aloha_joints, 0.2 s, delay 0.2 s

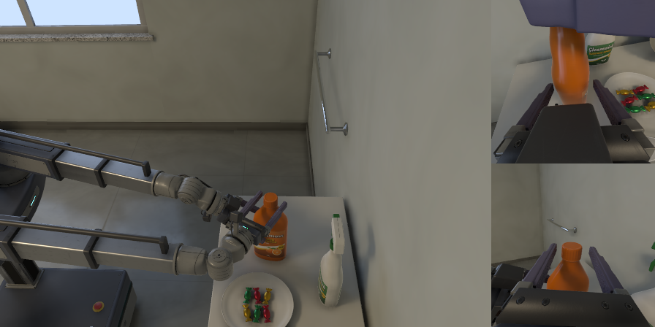R joints 6 185 185 90 -67 90, 935 -50 240, 50 87 0, 87 -50 0, 65. L joints -16 133 150 -13 -31 15, 913 -44 121, 86 -12 -50, -14 -99 0, 80. Torso joints 552. Camera 935 -823 1065, -6 75 -66, 100 5 -3
[-0.275, 0.133, 0.150, -0.232, -0.540, 0.270, 1.00, 0.113, 0.185, 0.185, 1.573, -1.161, 1.572, 0.82, 0.552]

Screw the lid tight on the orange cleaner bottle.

[-0.292, 0.097, 0.113, -0.260, -0.543, 0.303, 1.00, 0.194, 0.173, 0.173, 1.572, -1.244, 1.572, 0.82, 0.552]
